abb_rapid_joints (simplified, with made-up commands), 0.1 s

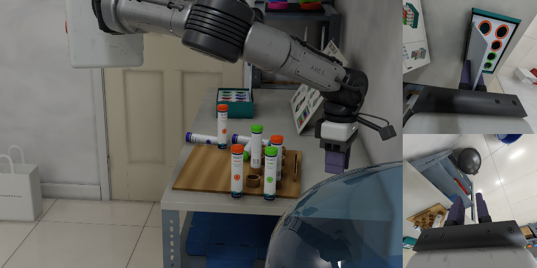R joints 97 68 -121 98 89 -65 66, 480 -450 1070, 1 0 -100, -58 -81 0, 26. L joints 77 68 -97 65 98 -72 -104, 509 603 1059, -1 -7 -100, -99 17 0, 3. Torso joints 520. Base. Camera 75 -1493 1528, 11 94 -34, 99 -11 0
T_ROB_R: MoveAbsJ [96.6,67.5,-121.1,98.0,88.9,-64.6,65.7], v10, fine, tool0;
T_ROB_R: g_MoveTo 25.6;
T_ROB_L: MoveAbsJ [77.5,67.9,-97.5,65.5,98.0,-71.6,-104.0], v10, fine, tool0;
T_ROB_L: g_MoveTo 2.7;
Set_torso [520.1];
Set_base [0.0,0.0,0.0];

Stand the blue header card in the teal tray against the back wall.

T_ROB_L: MoveAbsJ [76.8,67.7,-97.4,65.0,98.2,-71.0,-104.4], v30, fine, tool0;
T_ROB_L: g_MoveTo 3.8;
